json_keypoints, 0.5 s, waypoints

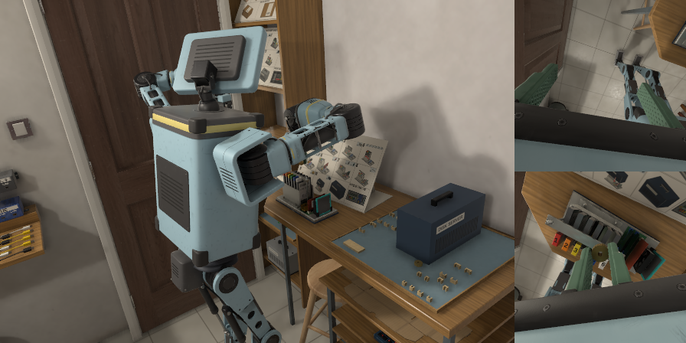R 418 13 206, 13 10 -99, 59 -81 0, 22. L 312 410 348, 0 0 -100, 0 -100 0, 110. Base. Camera -553 -1092 791, 52 76 -39, 80 -60 -12
{"right": {"points": [401.8, 1.4, 324.3, 405.1, 30.4, 205.9, 429.9, -4.0, 205.8]}, "left": {"points": [312.1, 410.0, 468.1, 312.1, 345.2, 348.0, 312.0, 475.2, 348.2]}, "base": [0.0, 0.0, 0.000]}

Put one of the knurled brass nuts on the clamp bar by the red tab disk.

{"right": {"points": [395.4, 81.9, 316.3, 400.6, 104.8, 198.2, 416.0, 91.6, 198.1]}, "left": {"points": [312.3, 410.2, 468.1, 312.4, 345.3, 348.1, 312.3, 475.3, 348.1]}, "base": [0.0, 0.1, 0.000]}
